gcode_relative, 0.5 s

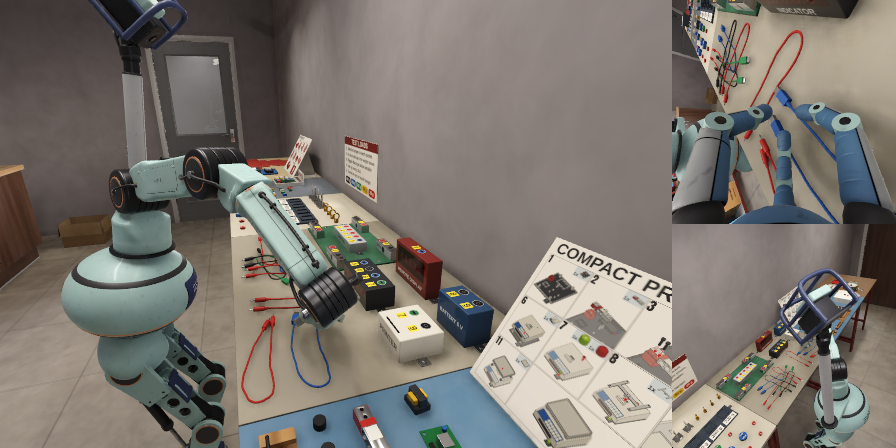R 383 -352 52, 9 80 -60, -7 -59 -80, 32, tips 0 -24 147, 20 12 146, -21 12 147. Base. Camera 242 -1034 499, 25 91 -33, 96 -27 -1

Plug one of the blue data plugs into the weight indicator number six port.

G91 G1 X1.8 Y22.2 Z-11.7 A0.1 B0.0 C-1.6 S20.6
M100 (thumb) 0.0 4.4 0.0
M100 (index) -5.7 -3.3 -0.4
M100 (middle) 5.9 -3.4 -0.9
